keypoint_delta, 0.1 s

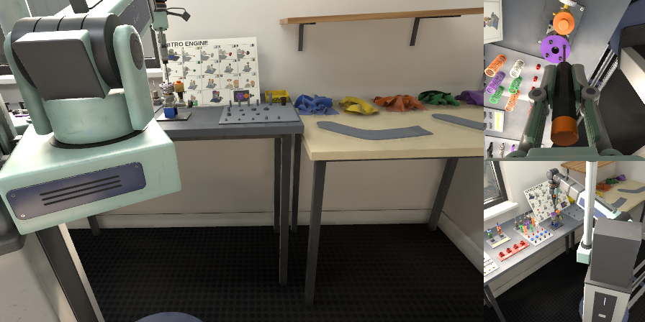R -276 80 1041, 0 100 0, 32 0 -95, 17. Base. Camera 1161, -2 44 90, 100 5 0

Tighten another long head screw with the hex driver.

R499501500520500483480500517
